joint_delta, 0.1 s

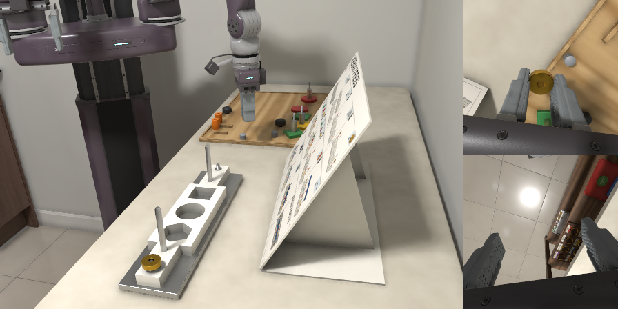R joints -16 0 16 123 0 41 16, 332 -110 310, 0 0 -100, 0 100 0, 94. L joints 31 36 27 107 -2 10 56, 344 360 96, -1 0 -100, -100 9 1, 29. Torso joints 840. Base. Camera 1341 115 465, -89 17 -42, 22 97 -6

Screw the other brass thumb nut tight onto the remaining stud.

R501500500500501500498500 L426538469435526554503472 B500500500
